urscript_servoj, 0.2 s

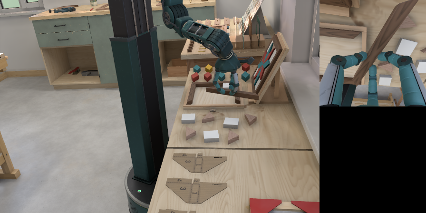R joints 23 4 80 39 -99 69, 372 -48 100, 1 3 -100, -4 -100 -3, 27, tips 0 -23 152, 18 10 151, -18 10 151. Torso joints 836. Base. Camera 845 -1175 635, -54 73 -43, 83 55 -11
servoj([0.4092, 0.0631, 1.3997, 0.6777, -1.7253, 1.2116])
rq_move(209)
set_thumb([0.000, -0.023, 0.152])
set_index([0.018, 0.010, 0.151])
set_middle([-0.018, 0.010, 0.151])
set_torso([0.836])
set_base([0.000, 0.000, 0.0000])

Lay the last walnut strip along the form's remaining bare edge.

servoj([0.4464, -0.0090, 1.4141, 0.5935, -1.8445, 0.9498])
rq_move(235)
set_thumb([0.000, -0.014, 0.149])
set_index([0.016, 0.004, 0.150])
set_middle([-0.016, 0.004, 0.149])
